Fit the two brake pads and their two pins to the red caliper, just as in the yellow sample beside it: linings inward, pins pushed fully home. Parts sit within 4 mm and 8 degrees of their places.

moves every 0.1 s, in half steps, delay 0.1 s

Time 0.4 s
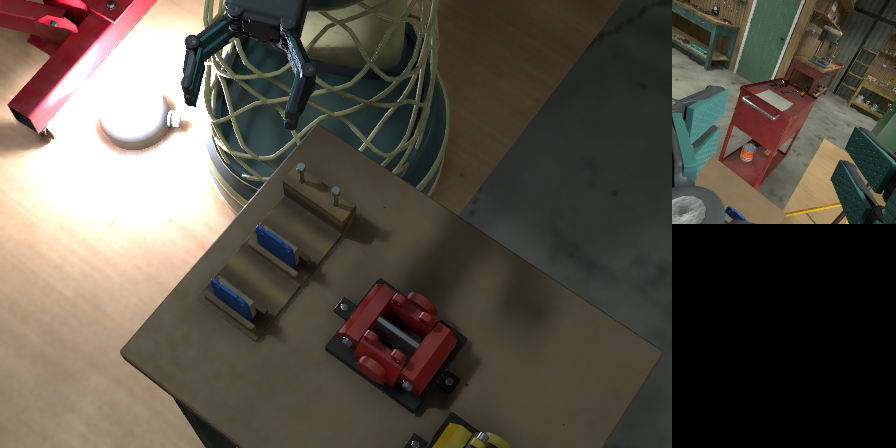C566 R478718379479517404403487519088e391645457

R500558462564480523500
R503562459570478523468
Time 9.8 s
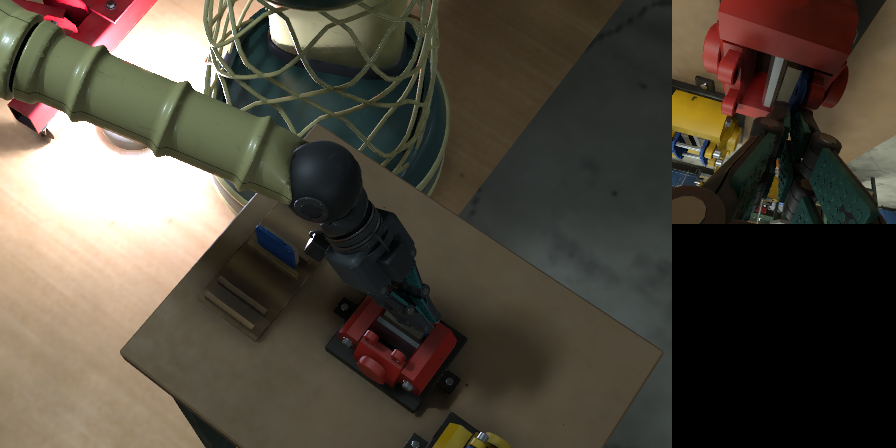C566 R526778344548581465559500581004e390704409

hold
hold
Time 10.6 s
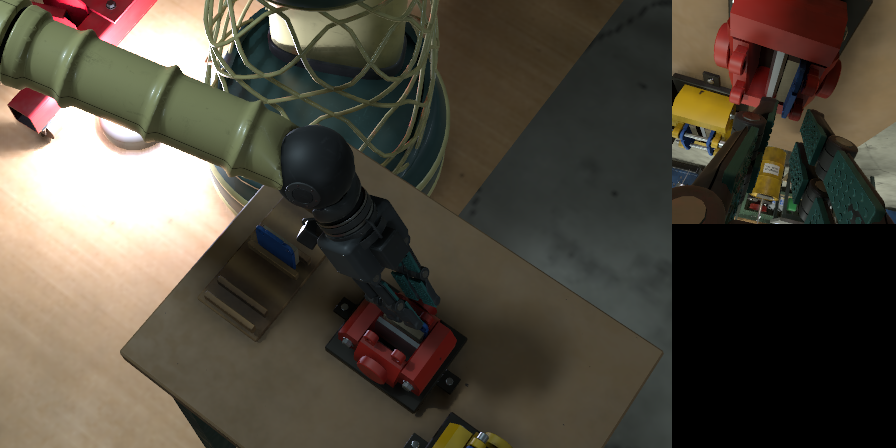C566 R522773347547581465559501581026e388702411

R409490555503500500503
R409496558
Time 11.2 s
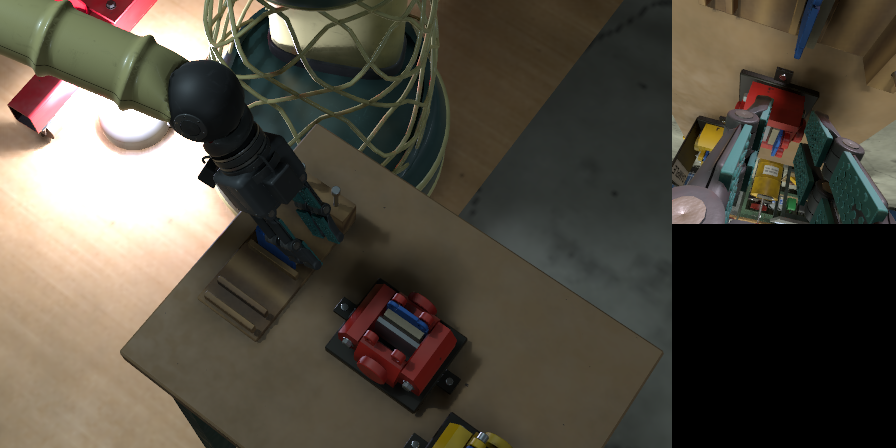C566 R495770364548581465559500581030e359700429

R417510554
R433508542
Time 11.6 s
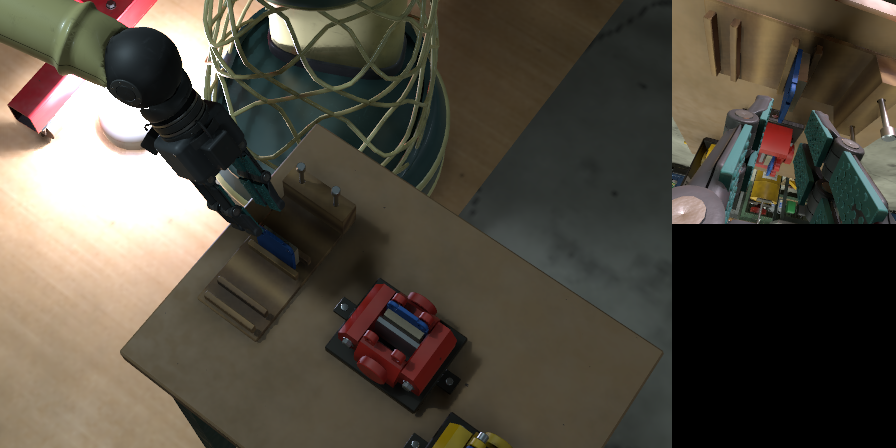C566 R475772376547581465559500581030e343702444

R488504508
R496502504
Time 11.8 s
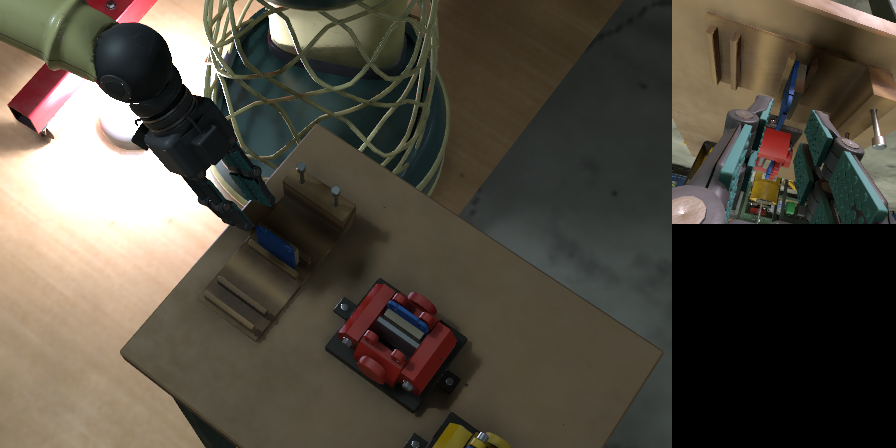C566 R473773378547581466559500581030e340703447

hold
R500500500501500501500
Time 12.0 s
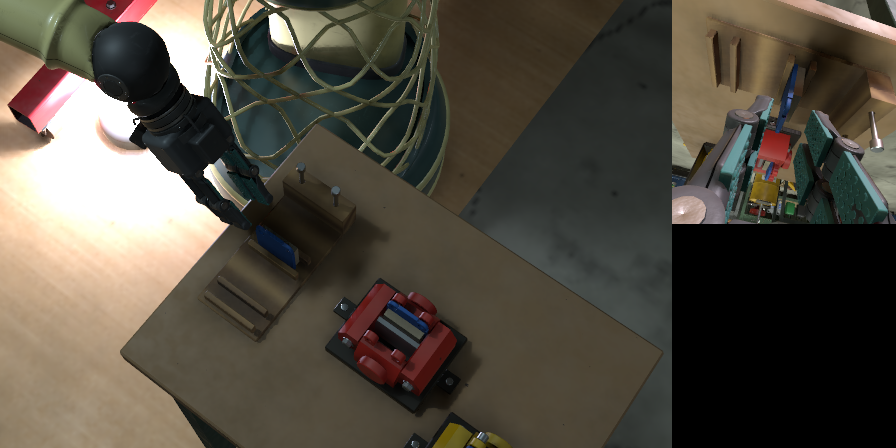C566 R473773378547581466559500581030e339703447

hold
R503500500500500500496
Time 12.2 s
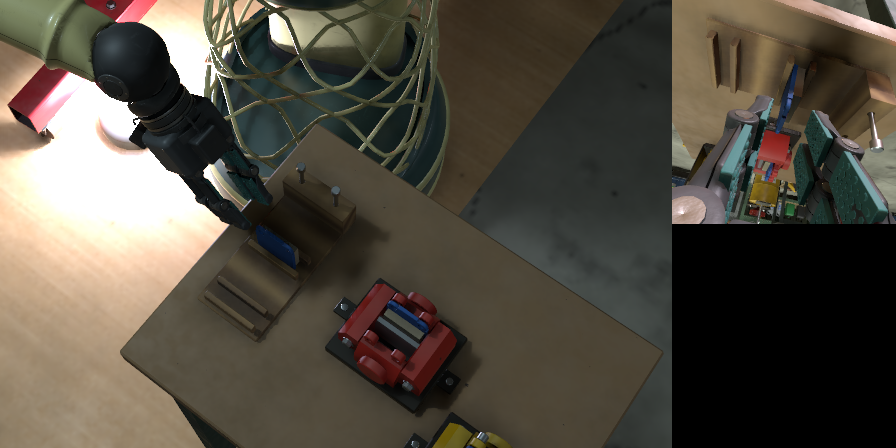C566 R473773378546582466559500581030e340703447

R512506492
R525514483501498501493
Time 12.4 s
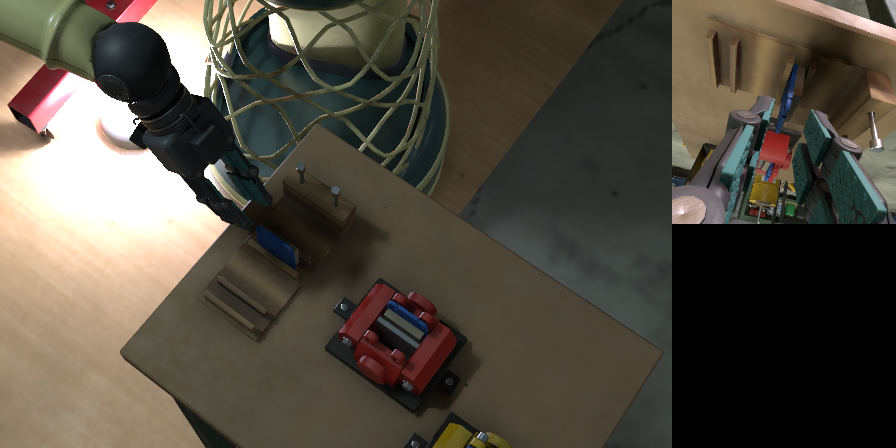C566 R473773378547582466559500581028e340703447

R538522474e538506455
R544526468500500503500e544506450
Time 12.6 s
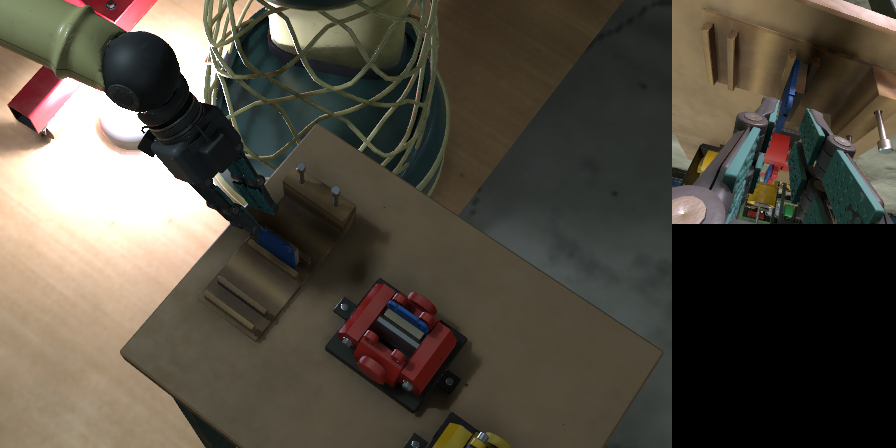C566 R477775375546582467559499581021e342703444

R537524475e536504459
R526516484e524504473
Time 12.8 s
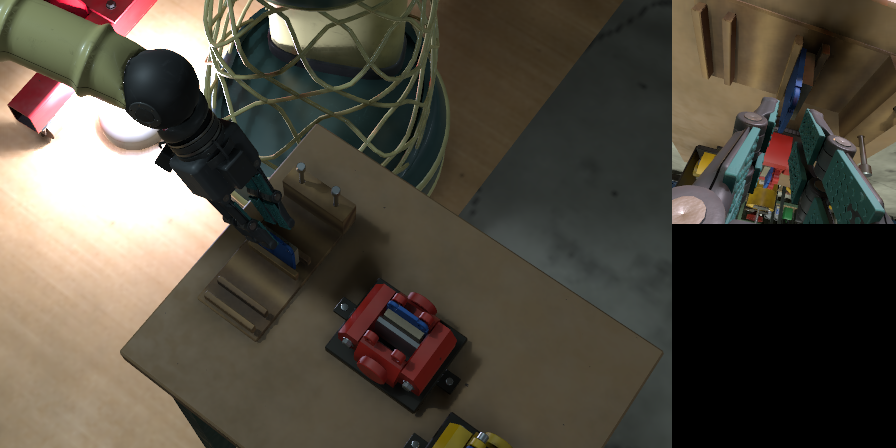C566 R480777372546583467559500581021e347703439

R515508492
R506504495
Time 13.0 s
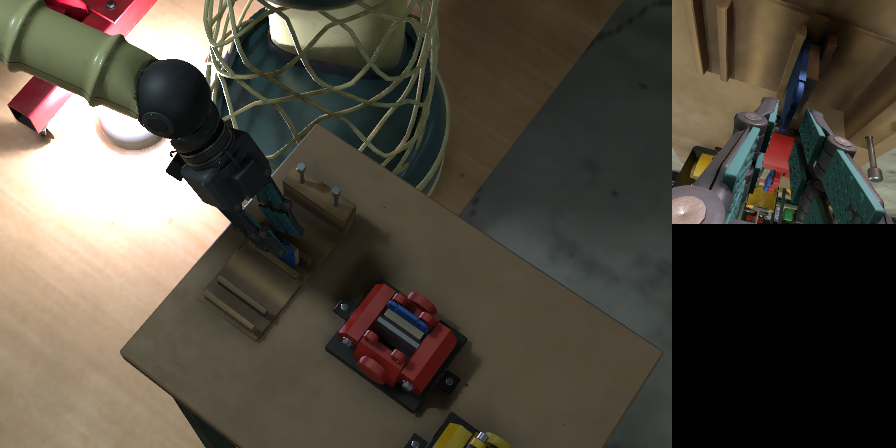C566 R484780370545583467559500581021e350704435

R503502497
hold
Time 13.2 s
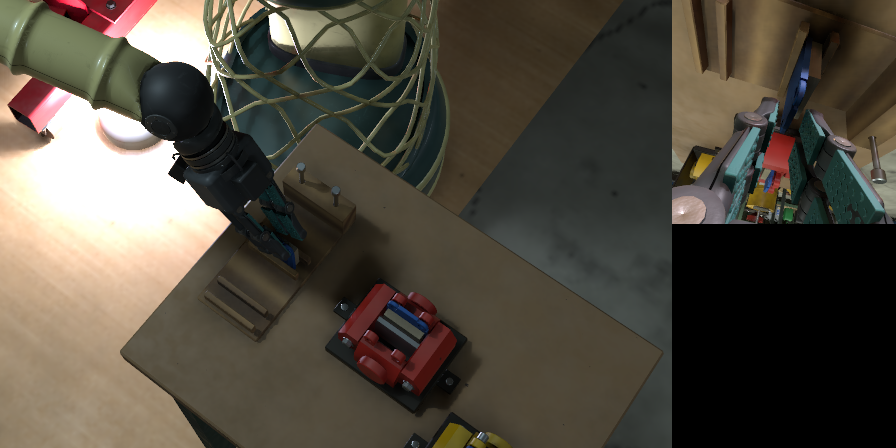C566 R484780370545583467559500581021e350704434

hold
R500500500500500500479
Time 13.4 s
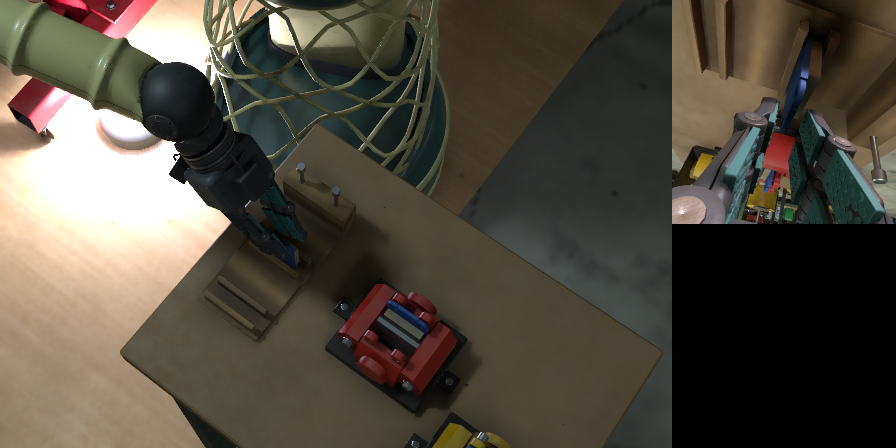C566 R484780370545583467559500581021e351704434

hold
hold
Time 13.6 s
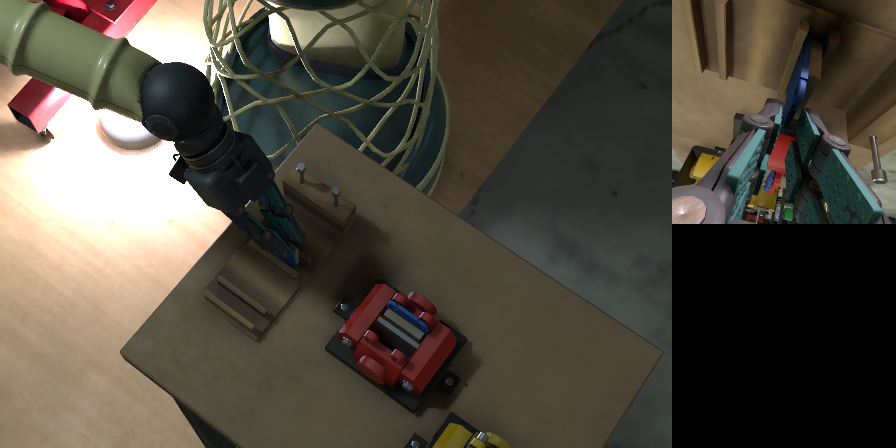C566 R484780370545583467559500581005e351704434

hold
hold
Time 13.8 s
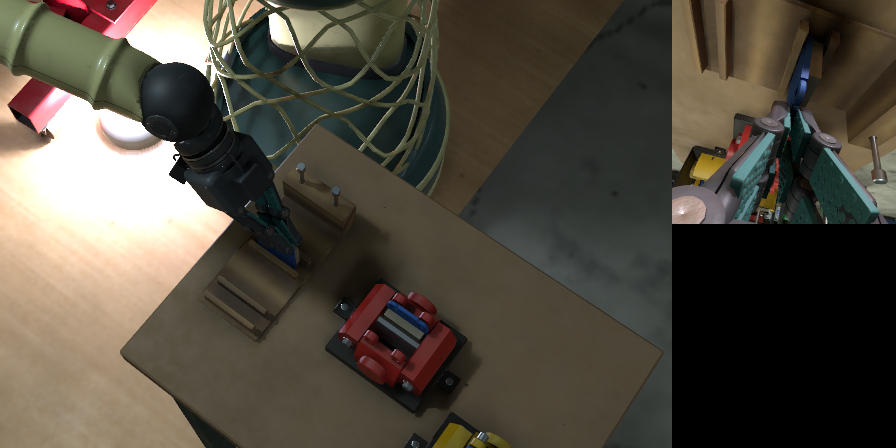C566 R484780370546583467559500581004e351704434

hold
R500480500
R503460497
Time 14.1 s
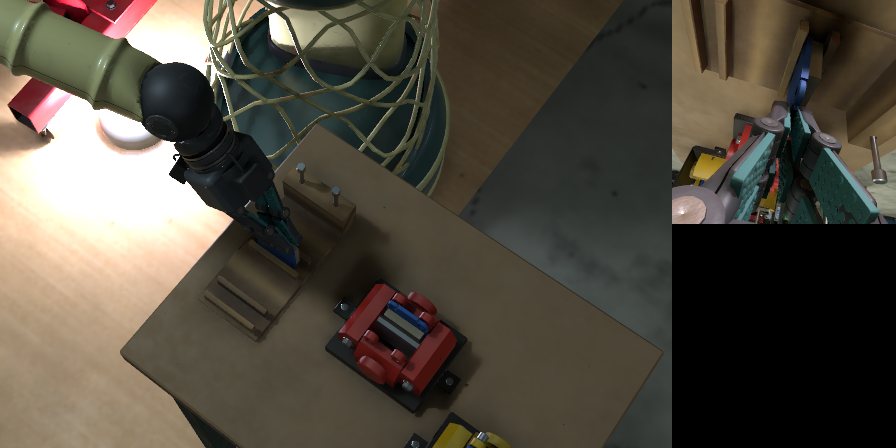C566 R484780370545583467559500581004e351704434

R515444487
R530440470
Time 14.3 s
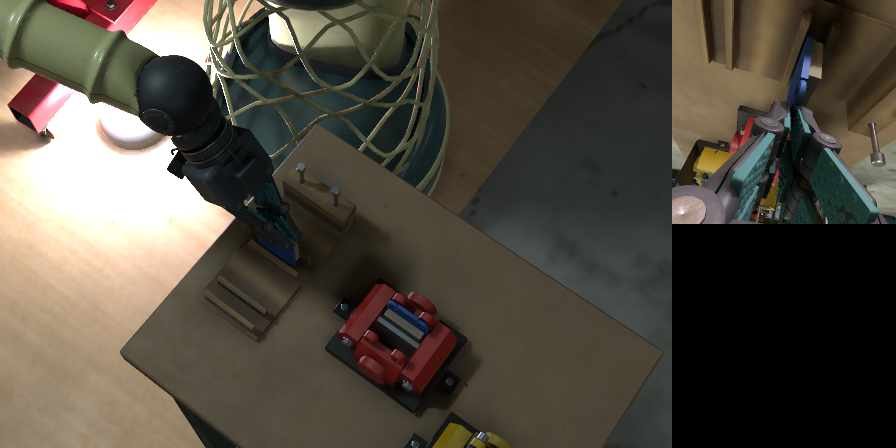C566 R485775369546583467559500581004e351702435

R549446450
R564452434499500499500
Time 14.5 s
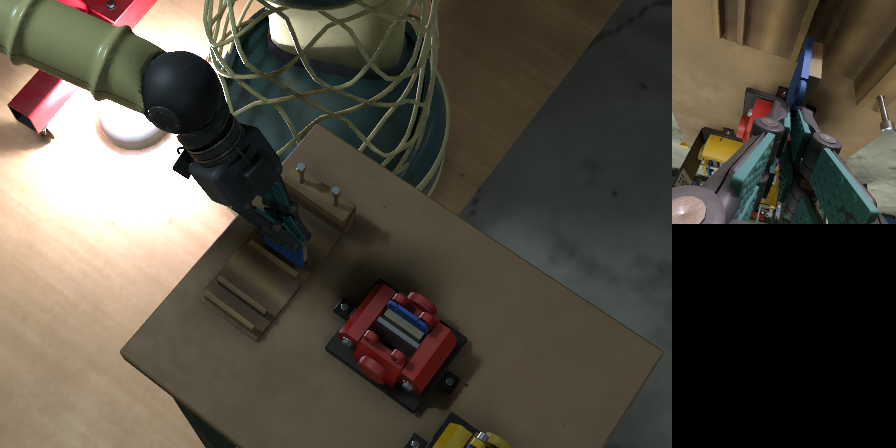C566 R488768365545583467559500581004e354699434

R570458428
R566468432
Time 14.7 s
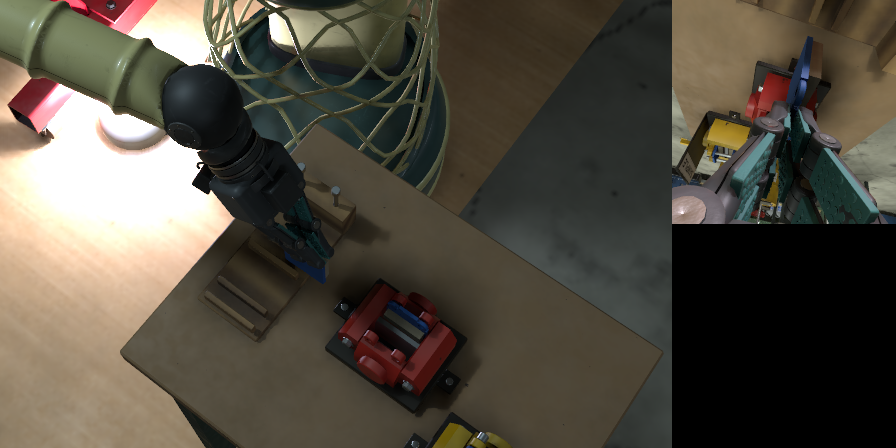C566 R496763357546583467558500581004e361698429

R552478447
R536486462
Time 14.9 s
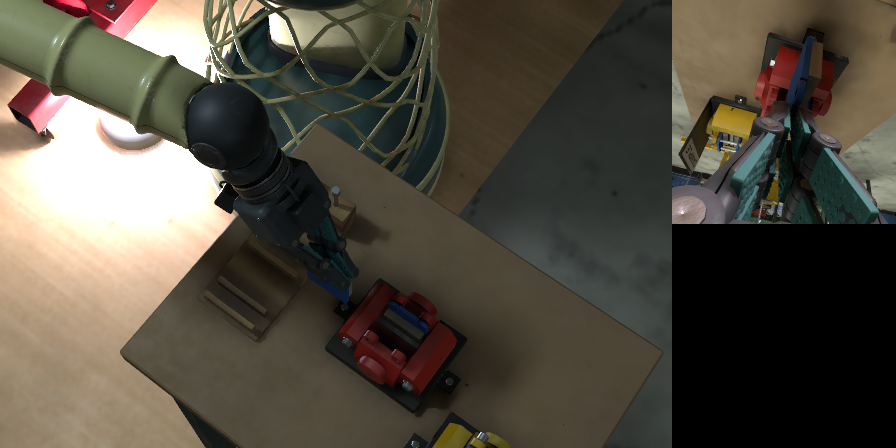C566 R501761352546583467558500581004e369697424

R518492478
R509496492
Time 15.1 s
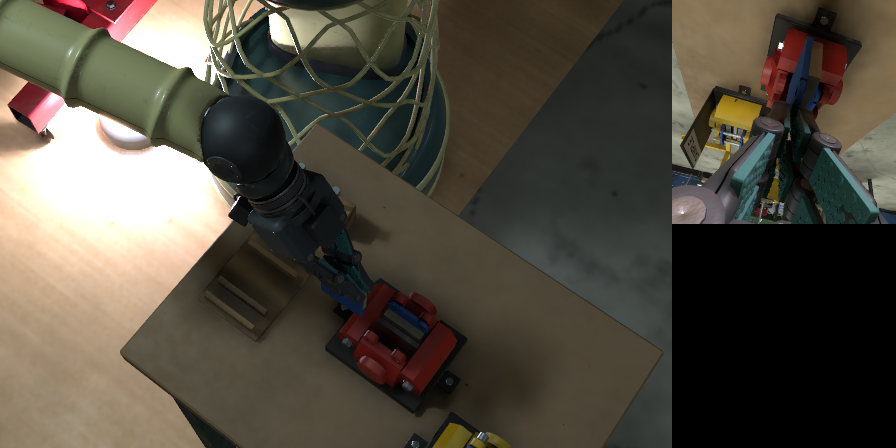C566 R506759346546583467559500581004e373697421

R503498497499502499500
hold
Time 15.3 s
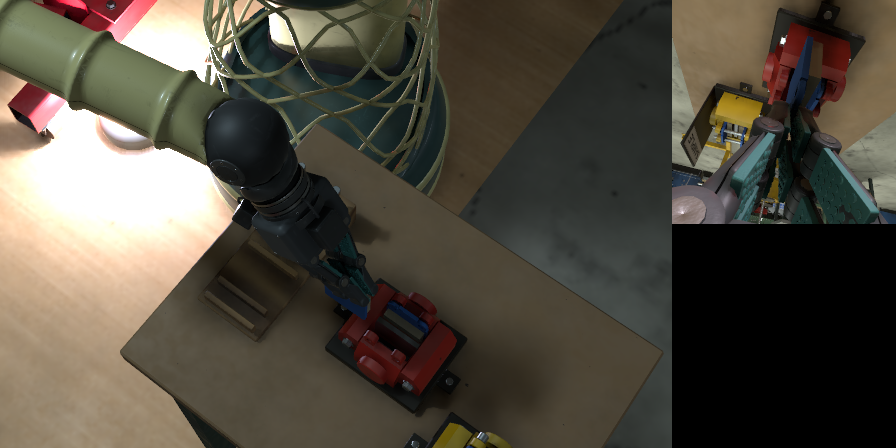C566 R507759346546582467559500581004e374697420

R500498500
hold
R501498499
R515500489
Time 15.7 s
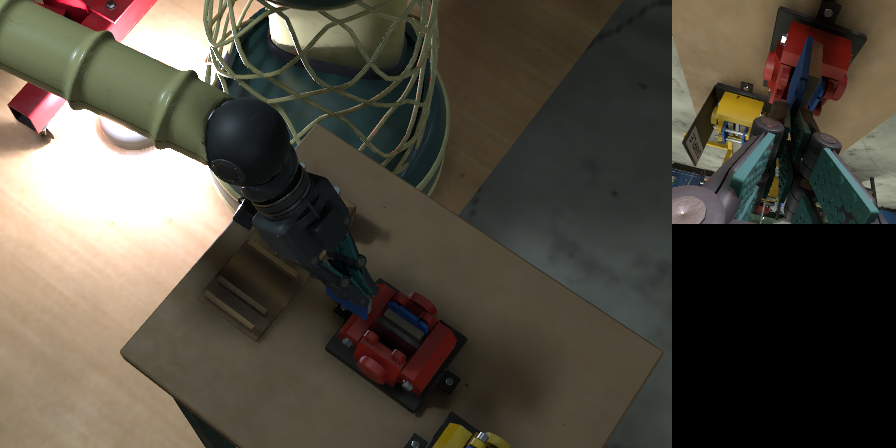C566 R507759346546582466559500581004e374697420

R531502480
R548506470
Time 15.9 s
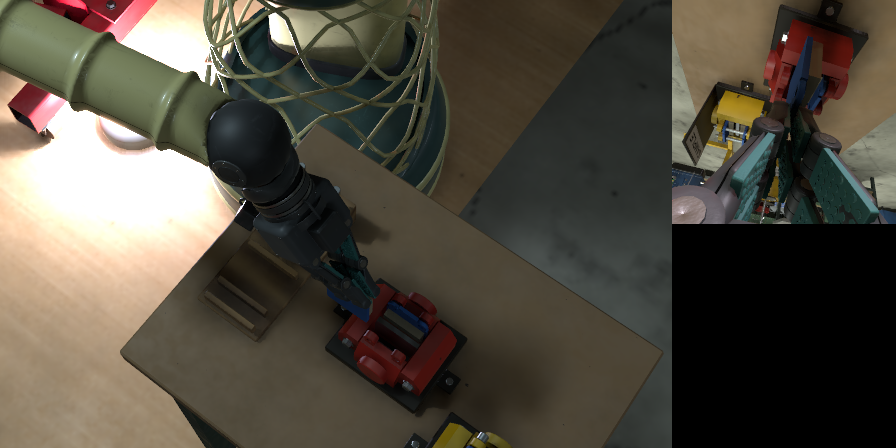C566 R507759345546582466559500581004e376697419

R554510464499500501500
R545520470
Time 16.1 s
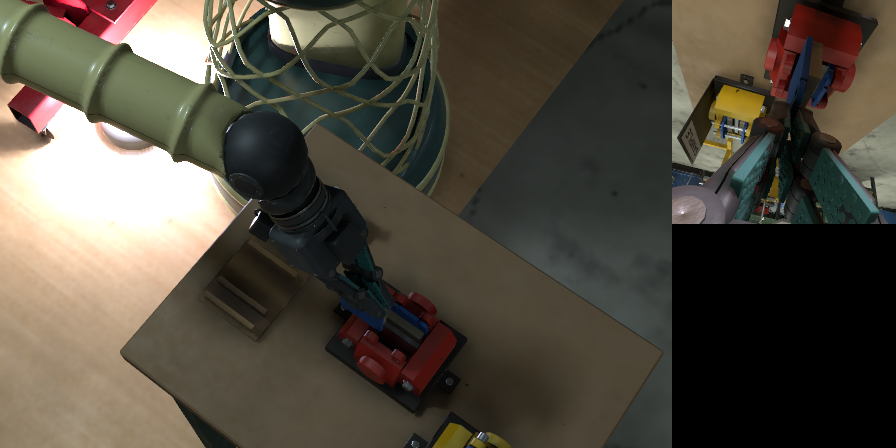C566 R513760341546582466559500581004e381698416

R529532479
R515536489500500500500
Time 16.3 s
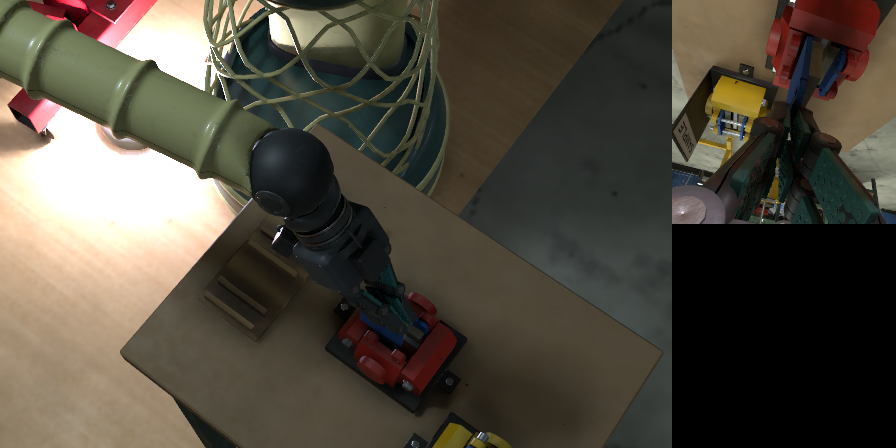C566 R518762338545582466559501581004e387699413

R503534497
R499536501
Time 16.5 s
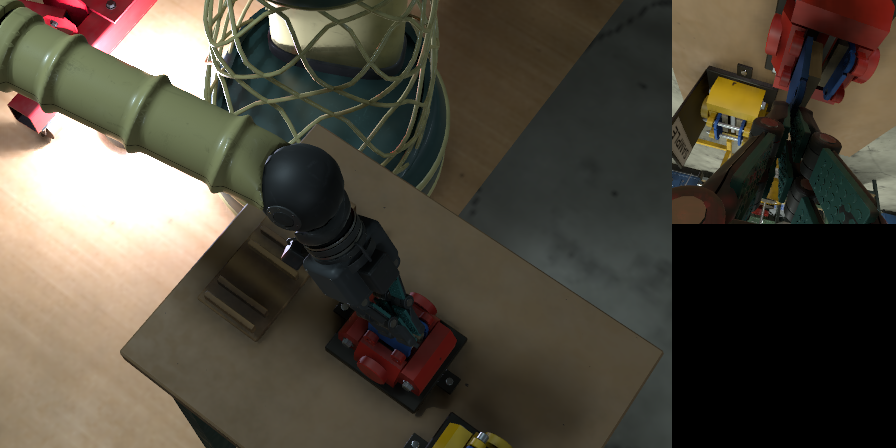C566 R520766336545582466559501581004e389701411

R499542501
R500542500
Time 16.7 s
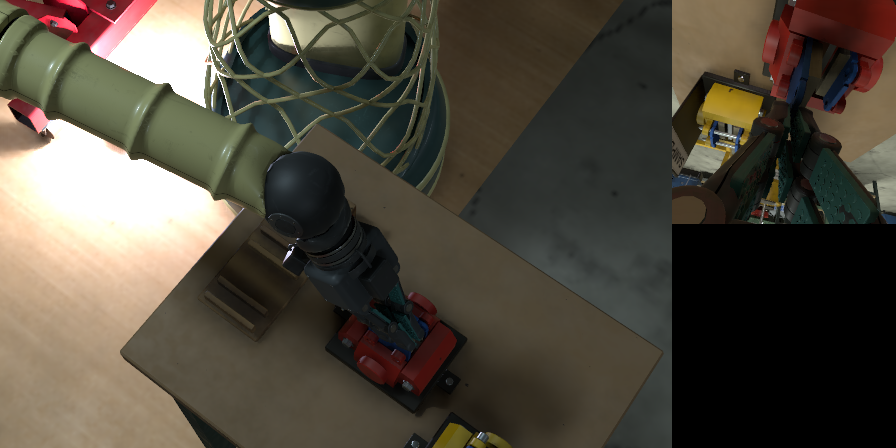C566 R520770336545582466559501581004e389703410

R501538501
R500526503
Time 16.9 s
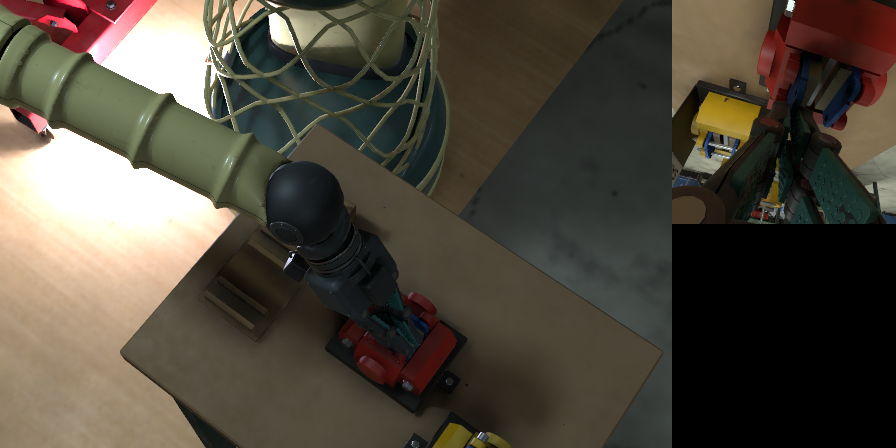C566 R520774336545582466559500581004e389705409

R500512503
hold
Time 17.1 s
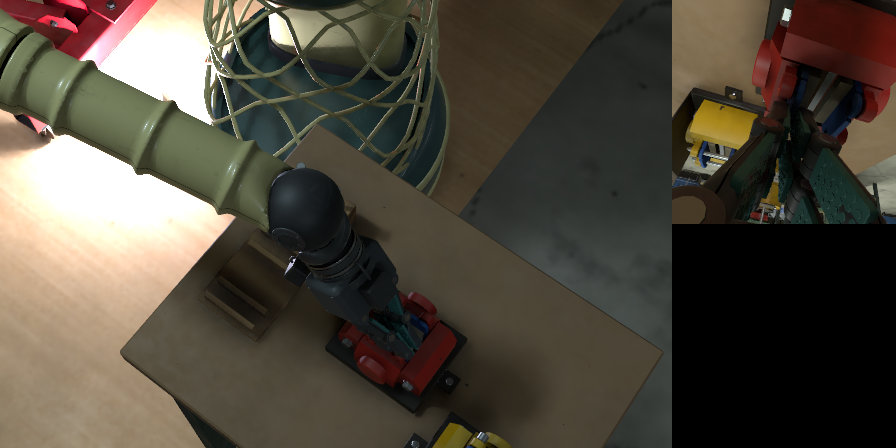C566 R520778336545582466559500581004e389706409

hold
R500502500500500500514
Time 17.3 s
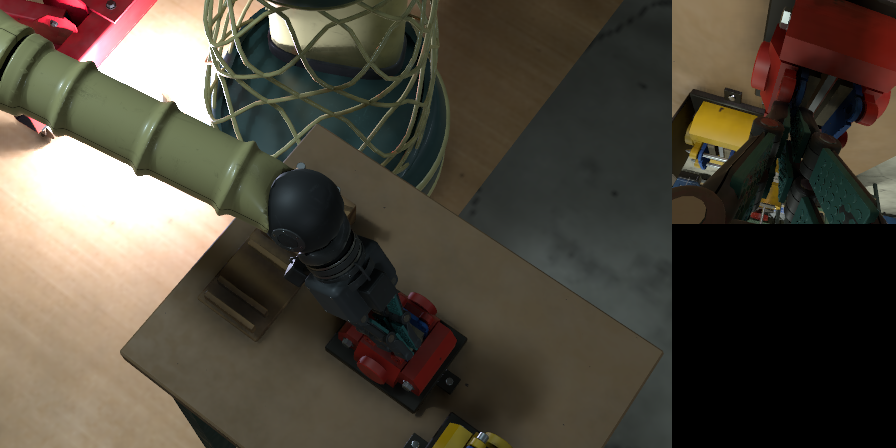C566 R520779336545582466559500581004e389706409

hold
hold
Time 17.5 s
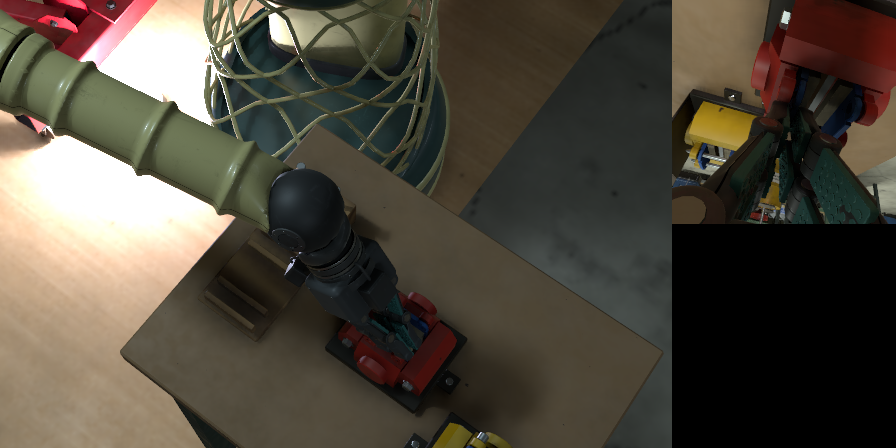C566 R520779336545582466559501581005e389707409

hold
R501496501
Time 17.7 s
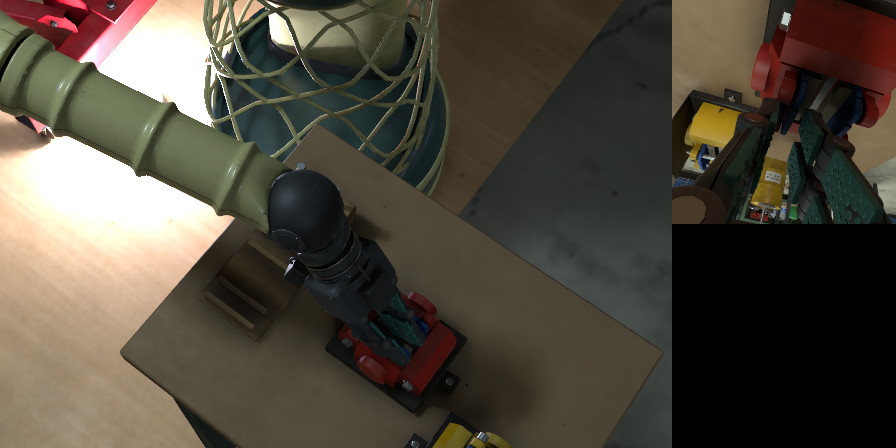C566 R520779336545582466559501581020e389707409

R501480501
R500462506500502500503
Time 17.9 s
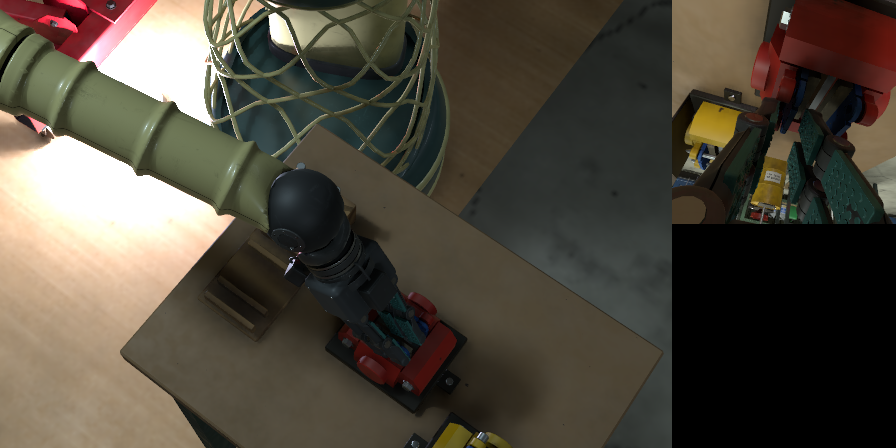C566 R520778336545582466559500581020e389707409

R488456535497518500500
R477460567496536498504
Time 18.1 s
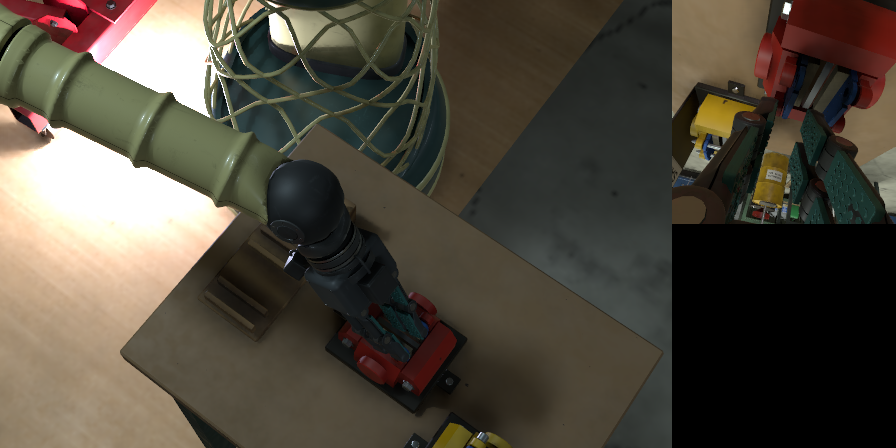C566 R520775337545582466560500580023e389704410

R470462583493546498500
R470470586494548500504e494426544
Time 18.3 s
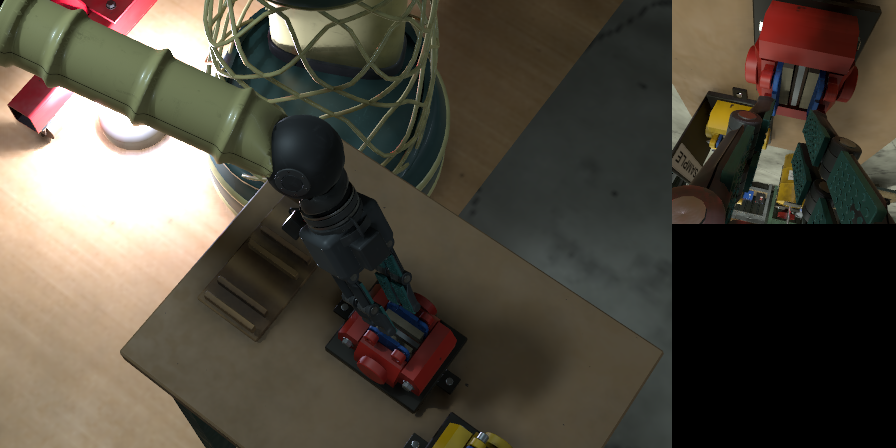C566 R516769346539581456573502568027e387695414

R469480588496550498500e497444535
R464484595496554498500e511438536
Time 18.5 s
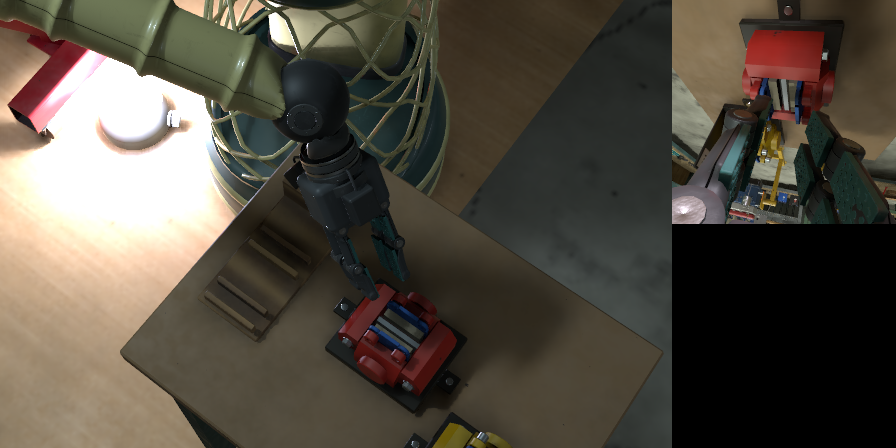C566 R514767353533580450581503558031e386686420

R462488601494556500500e527436532
R465498604494556500500e538442525
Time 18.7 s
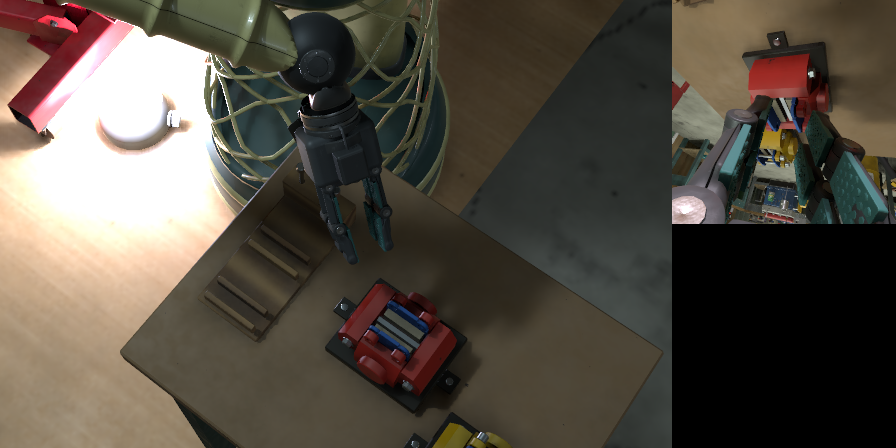C566 R510765363523579443591502540031e387679424

R465512602494558500500e552450515
R464522600494556500500
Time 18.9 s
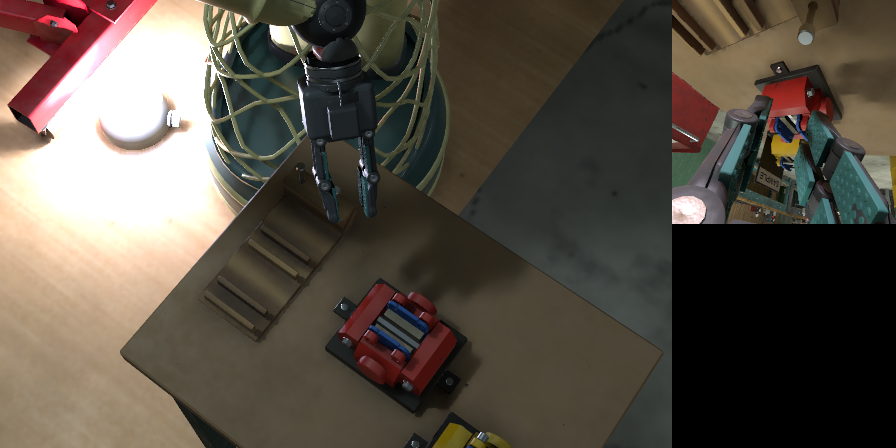C566 R505765378508576436599502515031e390673427

R465526599494554500500
R468526593496552498500
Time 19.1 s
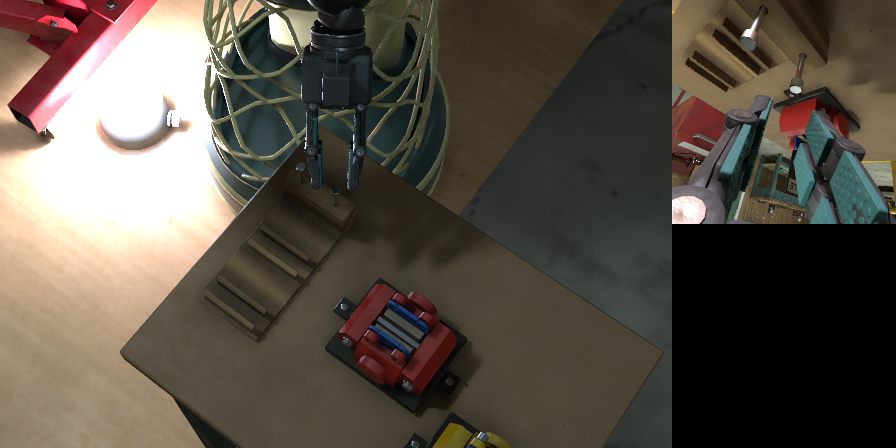C566 R501767389495575434600501494031e396668428

R474524575497544500500
R482518551499530501500
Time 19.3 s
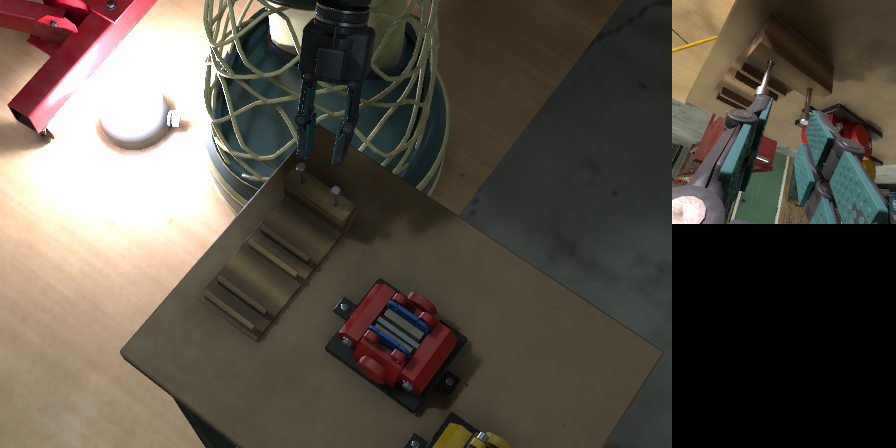C566 R497770399484574434597499476031e403664428

R488512532501518501500
R495506518501510501500
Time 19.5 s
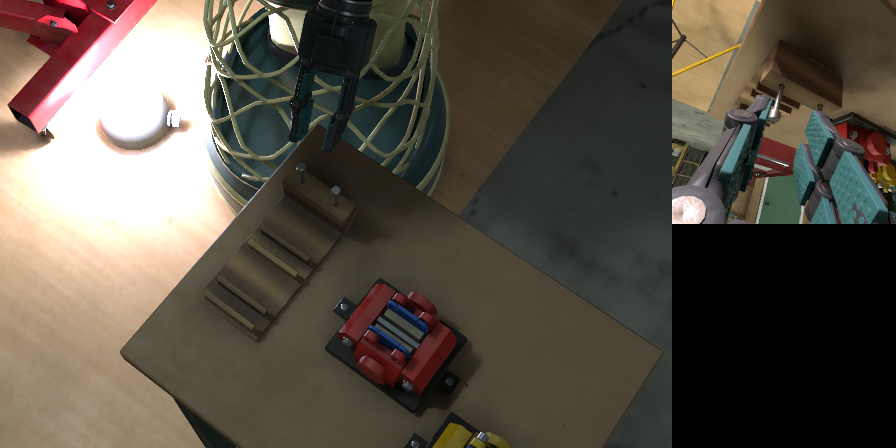C566 R496772403478573435594499467031e409663428

hold
R501502501501502501500
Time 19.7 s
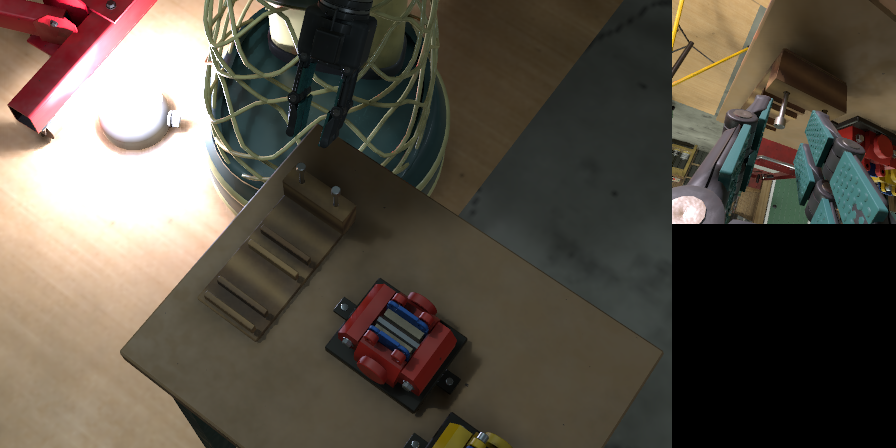C566 R495772405476573436594500465031e410662428

hold
hold
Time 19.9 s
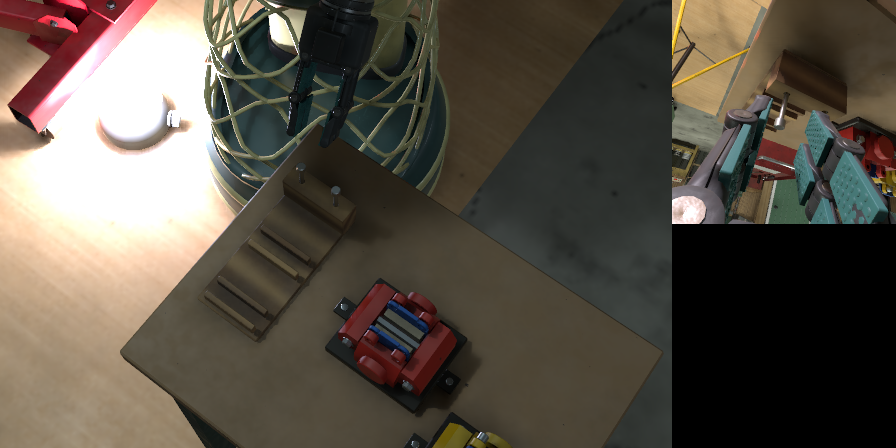C566 R495772405475573436593500464031e411662428

R492514485500500500494
R486526470500500500491e487524482
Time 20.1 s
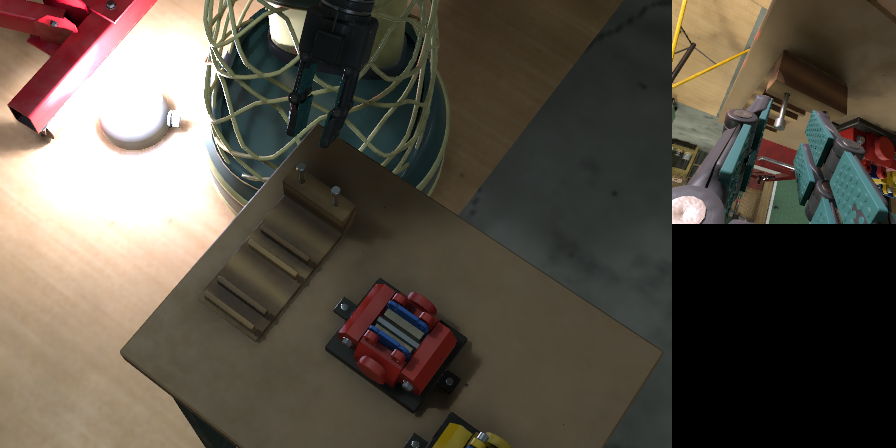C566 R495773404475573436593500464031e411662428

R486532467e487528480
R490530474
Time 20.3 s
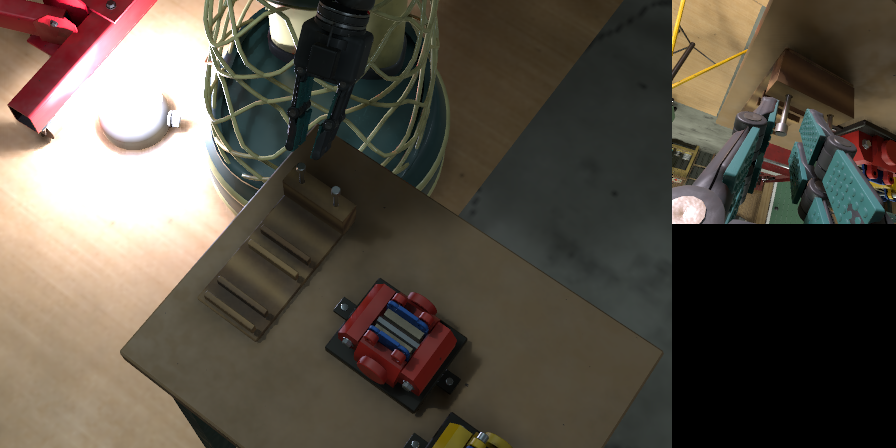C566 R493776401475573437593500464022e410665426

R494518484
R497510494500500500500
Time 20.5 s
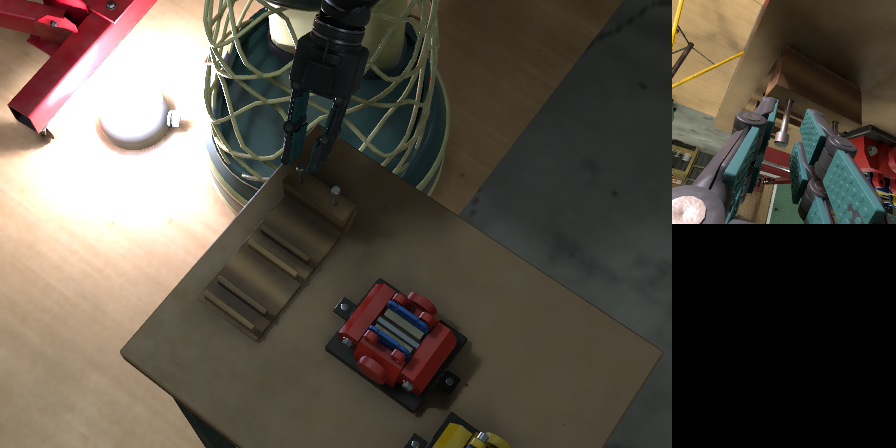C566 R492779398475573437593500464022e409667424

R499504499
hold
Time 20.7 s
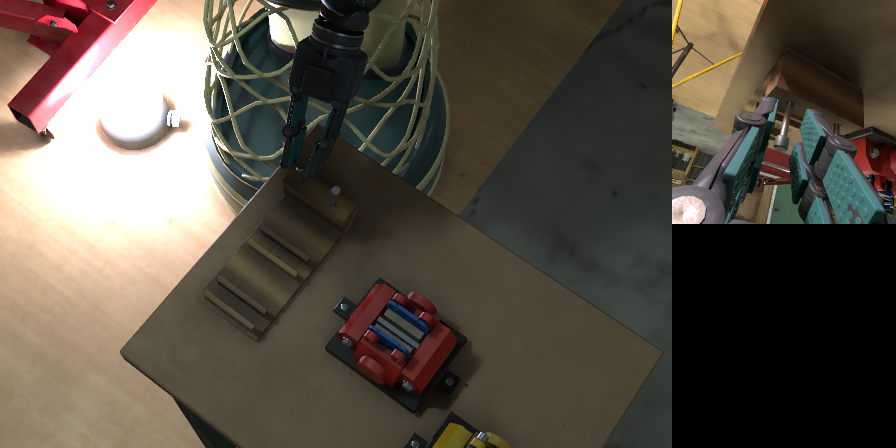C566 R492780398475573437593500464022e409668424

R500498500500500500478
hold
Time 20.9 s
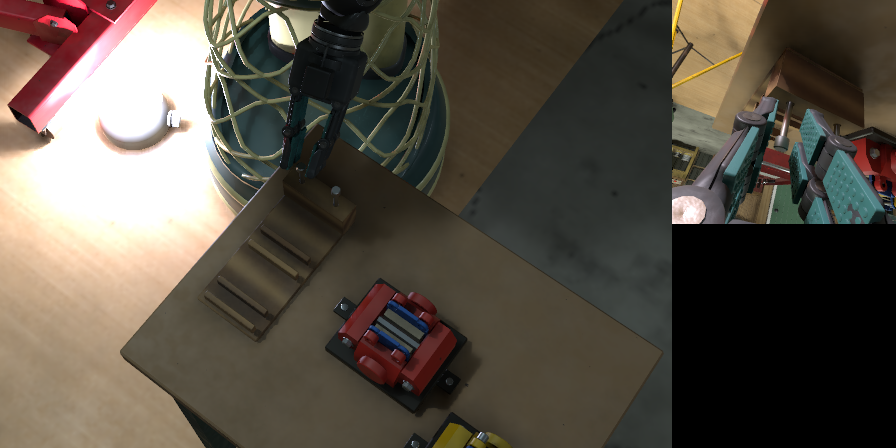C566 R492780397475573437593500464022e409668424

R500500500
hold
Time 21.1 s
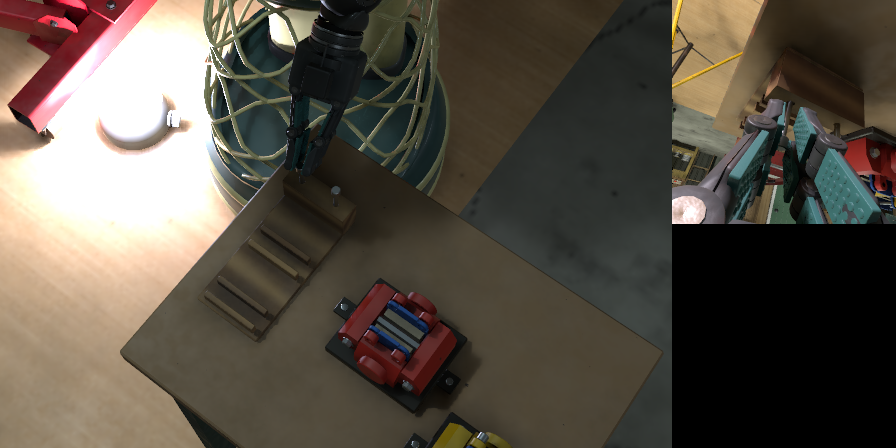C566 R492780397475573437593500464011e409668424

hold
hold
R500478500
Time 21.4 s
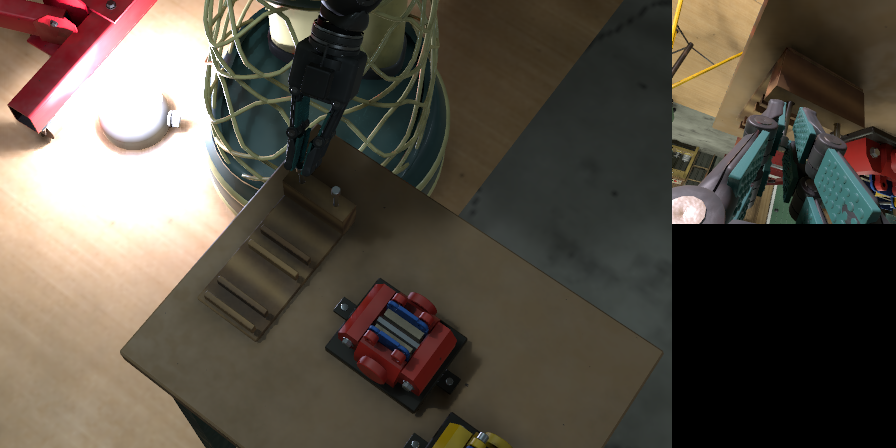C566 R492780397475573437593500464010e409668424

R500454500
R501432501
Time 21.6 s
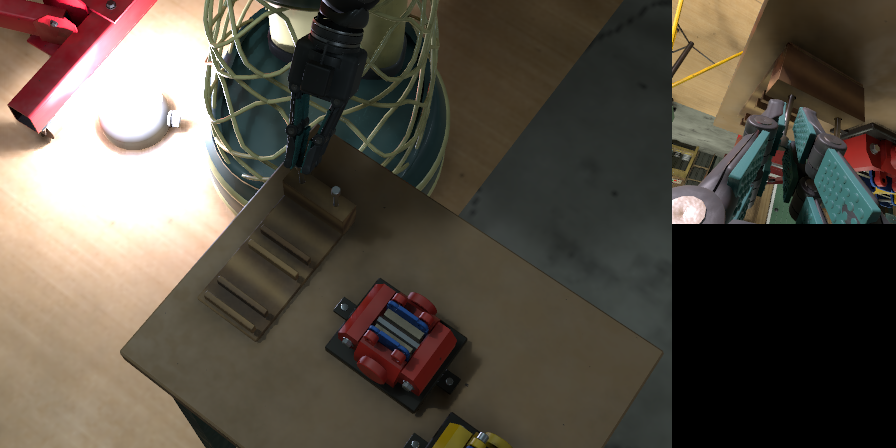C566 R492777397475573437593500464010e408667425

R507420499499506496500e477468534
R523422493490524480500e495474524
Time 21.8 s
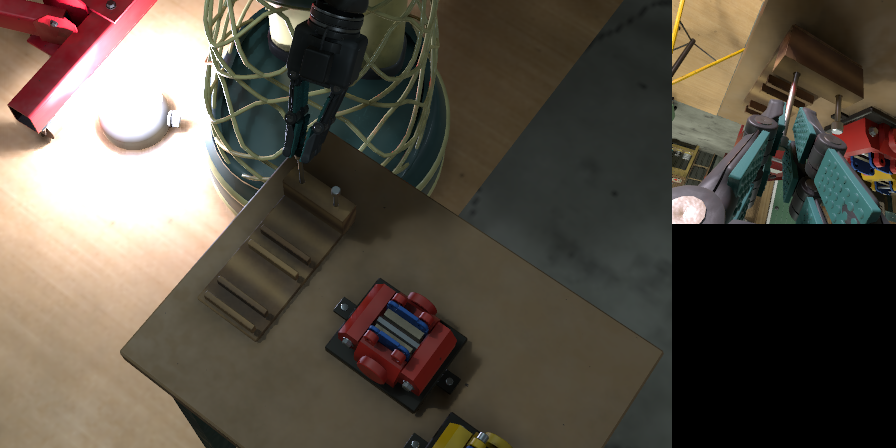C566 R492769398475573437593500463010e406663429

R539430486478542463500e518478514
R550438484474552456500
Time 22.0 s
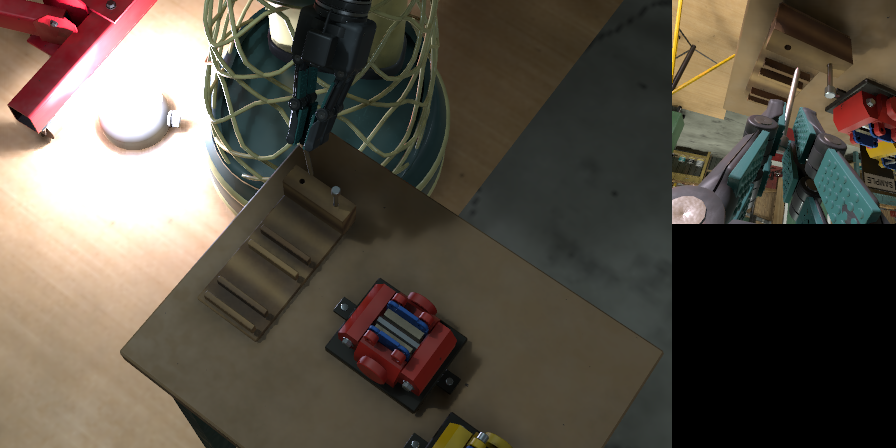C566 R495760396475573436587488453010e404660432

R552442483474552453500
R549446483474552453500
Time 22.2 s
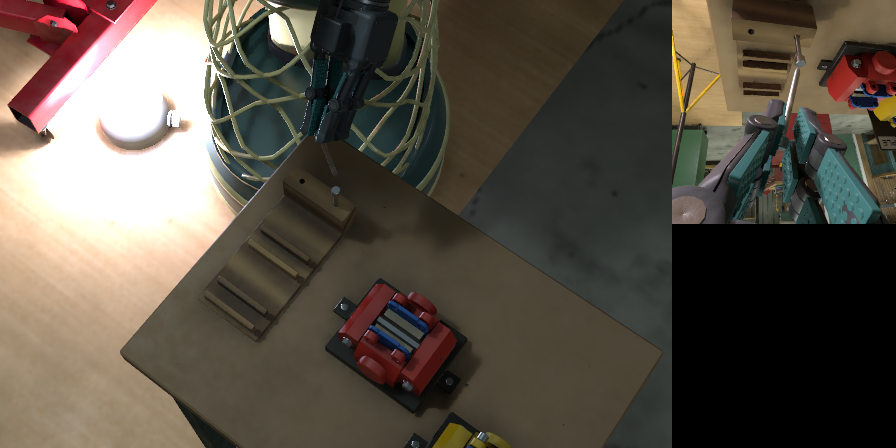C566 R501753395474571434572469438010e408658432

R548452484474552453500
R549462483473552455500
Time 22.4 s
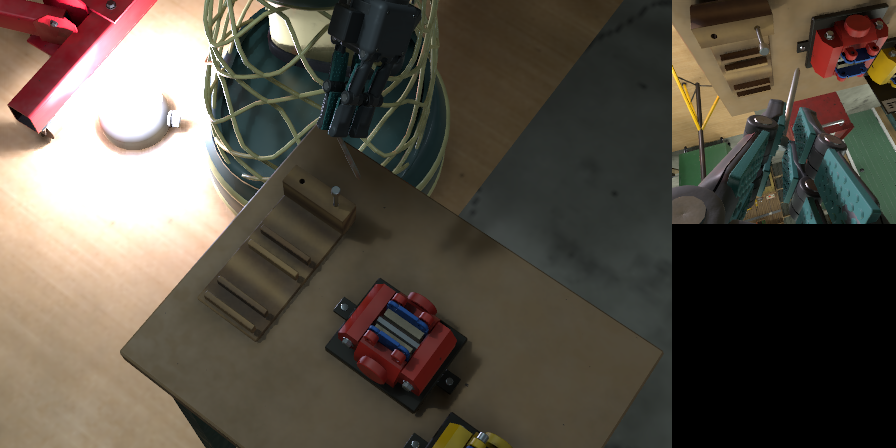C566 R506748393473569433552451430010e412656433

R548472481473552455500
R543482480474552453500
